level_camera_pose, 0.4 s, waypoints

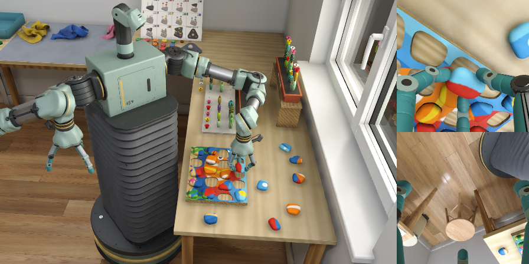R -407 919 968, 0 100 0, 89 0 45, 142, tips 0 -82 147, 71 41 147, -71 41 147. L 201 1120 1163, 0 100 0, 88 0 -48, 40, tips 0 29 146, 24 -13 146, -24 -13 146. Base. Camera 1181, 2 63 78, 100 -2 0
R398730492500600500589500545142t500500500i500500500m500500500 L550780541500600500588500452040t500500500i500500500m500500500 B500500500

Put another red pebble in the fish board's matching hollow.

L550781541500600500588500453025t500490497i490507496m511508496
